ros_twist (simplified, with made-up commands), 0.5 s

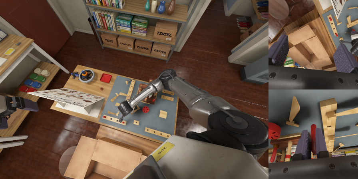R 347 -81 107, 16 -21 -97, 80 61 0, 13. L 475 287 502, 0 0 -100, 0 -100 0, 94. Base. Head -35 68. Camera 207 -33 833, 31 -22 -93, -57 -82 0

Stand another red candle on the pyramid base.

right_twist: {linear: {x: 0.051, y: -0.177, z: 0.006}, angular: {x: 0.01, y: 0.00, z: -0.76}}
right_gripper: {position: 0.000}
left_twist: {linear: {x: 0.000, y: 0.000, z: 0.000}, angular: {x: 0.00, y: 0.00, z: 0.00}}
left_gripper: {position: 0.094}
cmd_vel: {linear: {x: 0.000, y: 0.000}, angular: {z: 0.000}}
head: {pan: 0.00, tilt: 0.00}
